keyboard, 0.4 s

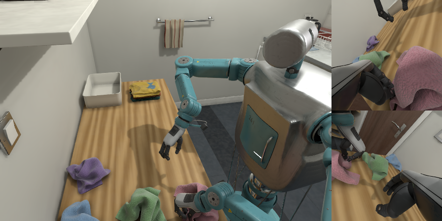R 30 659 632, 0 100 0, -79 0 -61, 37, tips 15 21 124, 21 73 125, 4 73 126. L 74 754 422, 0 100 0, 92 0 -38, 0, tips 15 -31 123, 21 -45 124, 4 -43 123. Base. Camera 772, 0 56 83, 100 0 0

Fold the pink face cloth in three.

R> a1 r1 w3 z17 thumb 0 -10 0 index 0 10 0 middle 0 10 0 L> a1 r6 w1
